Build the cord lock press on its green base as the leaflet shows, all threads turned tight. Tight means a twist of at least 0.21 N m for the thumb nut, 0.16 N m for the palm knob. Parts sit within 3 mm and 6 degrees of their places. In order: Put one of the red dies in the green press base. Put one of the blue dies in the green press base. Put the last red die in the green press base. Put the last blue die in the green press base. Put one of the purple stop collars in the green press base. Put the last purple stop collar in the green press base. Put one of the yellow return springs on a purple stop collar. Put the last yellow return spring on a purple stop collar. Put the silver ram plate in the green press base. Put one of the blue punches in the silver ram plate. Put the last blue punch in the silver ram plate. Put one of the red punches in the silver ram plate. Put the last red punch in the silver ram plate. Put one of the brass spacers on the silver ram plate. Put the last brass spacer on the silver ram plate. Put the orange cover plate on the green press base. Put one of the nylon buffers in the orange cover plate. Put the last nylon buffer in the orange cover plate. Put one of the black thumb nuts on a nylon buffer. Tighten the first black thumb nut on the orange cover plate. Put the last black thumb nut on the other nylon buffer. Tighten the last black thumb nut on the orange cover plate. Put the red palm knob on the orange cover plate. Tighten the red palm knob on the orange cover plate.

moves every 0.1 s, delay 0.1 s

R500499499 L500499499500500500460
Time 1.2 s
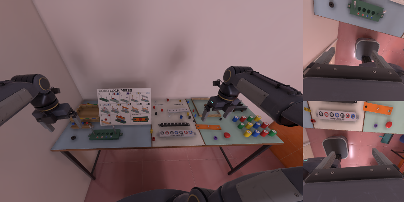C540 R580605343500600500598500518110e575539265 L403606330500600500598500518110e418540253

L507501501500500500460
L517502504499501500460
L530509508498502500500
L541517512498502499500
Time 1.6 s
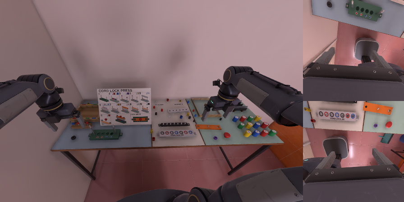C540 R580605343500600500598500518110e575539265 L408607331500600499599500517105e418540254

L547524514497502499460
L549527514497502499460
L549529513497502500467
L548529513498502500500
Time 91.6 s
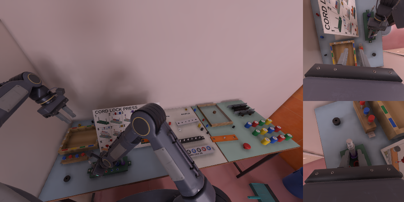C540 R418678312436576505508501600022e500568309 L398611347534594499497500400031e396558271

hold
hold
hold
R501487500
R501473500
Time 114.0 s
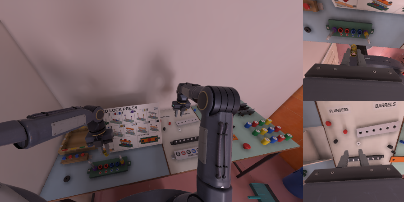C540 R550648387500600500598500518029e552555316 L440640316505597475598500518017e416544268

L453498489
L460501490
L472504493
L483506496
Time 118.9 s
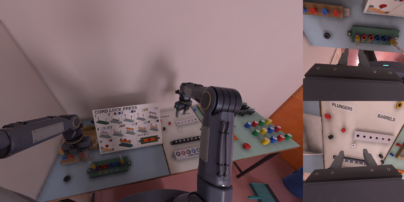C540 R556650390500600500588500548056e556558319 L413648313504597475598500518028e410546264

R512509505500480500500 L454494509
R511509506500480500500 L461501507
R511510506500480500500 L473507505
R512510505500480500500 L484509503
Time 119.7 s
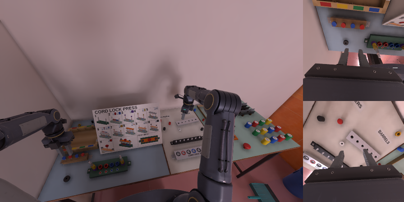C540 R565658395500600499547500588056e564565324 L390647318505596474598500518028e405550268

R512511506501480500500
R511511506500480500500
R512511506500480500500
R511512505500480500500
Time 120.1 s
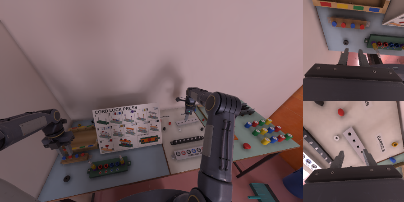C540 R570663398500600500521500598056e568570327 L390647318504597474598500518028e405550268

R511512505500480500500
R512513505500481500500
R510512505501483500500
R508512504501486500500
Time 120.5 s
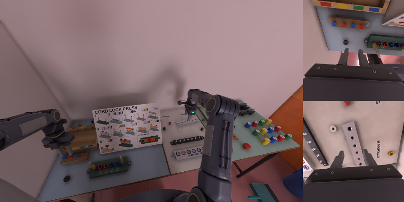C540 R575668400500600499492501600056e571576330 L390647318504597474598500518028e405550268

R506511502500489500500
R504509501500493500500
R502505501
hold
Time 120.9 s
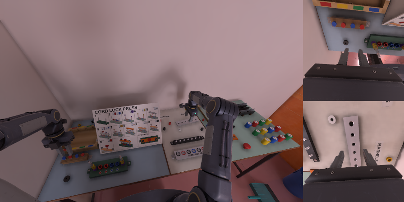C540 R577673401500600500476501597056e573580331 L390647318504597474598500518028e405550268

hold
hold
R500508499
R500517500
R500521499
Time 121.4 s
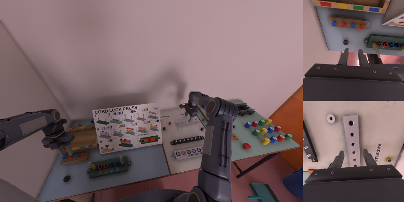C540 R577675402500600500475500597056e573581332 L390647318504597474598500518028e405550268

R500518499
R500513499
R500508499
R500503500
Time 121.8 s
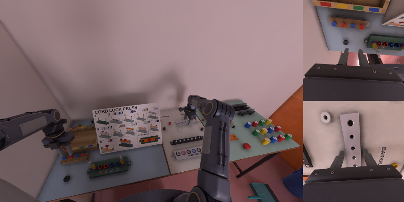C540 R577683402500600500475500597056e573585334 L390647318504597474598500518028e405550268

hold
hold
R500499499500499500460
R500499499500499500460
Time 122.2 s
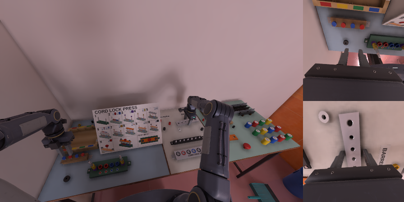C540 R577684402500600500475500597056e573586334 L390647318504597474598500518028e405550268

R500499499500500500460
R500499499500500500460
R500499499500500500490
R500499499500500500490
R500499499500500500490
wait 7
R501499499
hold
hold
R500487499
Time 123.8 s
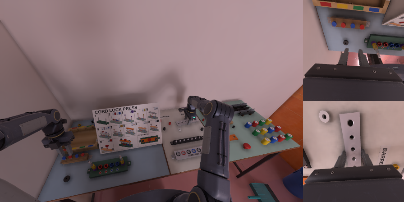C540 R578684402500600500475500597042e573586334 L390647318504597474598500518028e405550268

R498474497
R488463489
R477460478
R471463469500501500500
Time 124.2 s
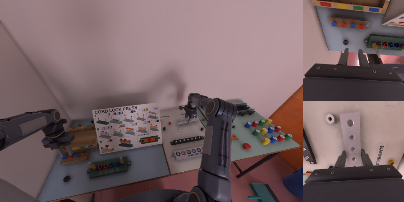C540 R576675400500600500475500597042e573579331 L390647318504597474598500518028e405550267

R468468462
R468476456
R468481454500501501500
R468485453
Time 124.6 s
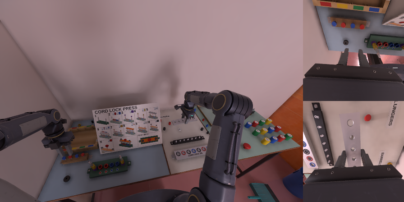C540 R563663386500600500475500597042e570562320 L390647318504597474598500518028e405550268

R468487452
R466488453499501500500
R464489455
R461489458
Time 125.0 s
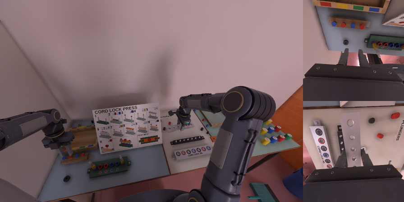C540 R550658367500600500477500597042e567551307 L390647318504597474598500518028e405550268

R459489461500501500500e487485481
R455489464
R453489467
R451490470
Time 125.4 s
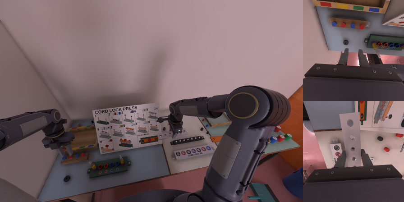C540 R533654351500600500478500598042e562545299 L390648318504597474598500518028e405550268

R449489473500501500500
R448489476
R447489480
R447490482500501501500
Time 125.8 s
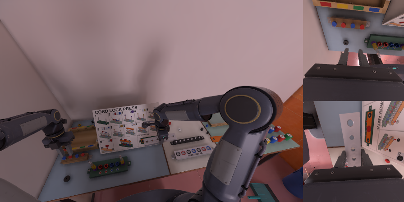C540 R512650340501600500479500598042e555543297 L390648318504597474598500518028e405550268

R445490482
R445490483
R445490483500501500500
R447491483
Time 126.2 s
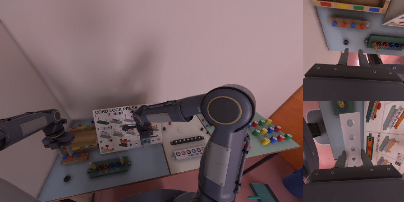C540 R489646333500600500480500598042e544543299 L390648318504597474598500518028e405550268

R445491482
R445493482
R445496482500501501500
R446502481
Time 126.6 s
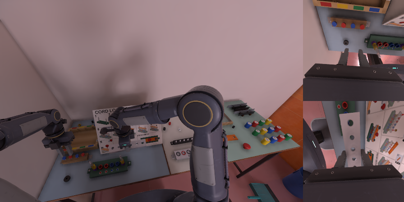C540 R467643326501600500481500598042e529546300 L390648318504597474598500518028e405550268

R450507481e457515496
R457512482
R467515485 L501499499
R478515489
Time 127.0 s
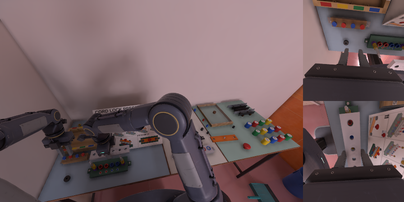C540 R446646319500600500482500598042e512552299 L391648318505597474598500518028e406550268

R487512493
R495506496
hold
hold
